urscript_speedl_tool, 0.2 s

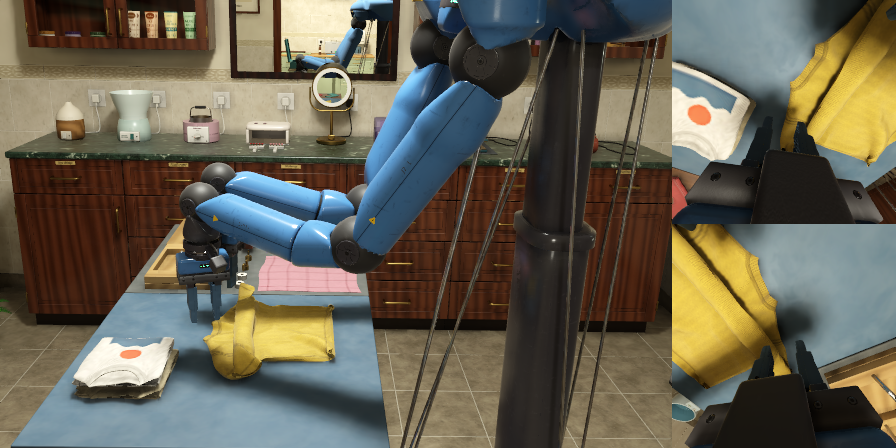R -239 557 1364, 0 100 0, -96 0 29, 34. L -245 557 1191, 0 100 0, 94 0 33, 32. Base. Camera 644, 1 30 95, 100 -2 0

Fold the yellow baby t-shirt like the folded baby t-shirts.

speedl(in_tool([0.023, -0.002, 0.031, 0.09, -0.01, 0.01]), a=5) # right
rq_move(172) # right
speedl(in_tool([0.007, 0.006, 0.032, -0.10, 0.02, 0.01]), a=5) # left
rq_move(167) # left
set_base([0.000, 0.000, 0.00])
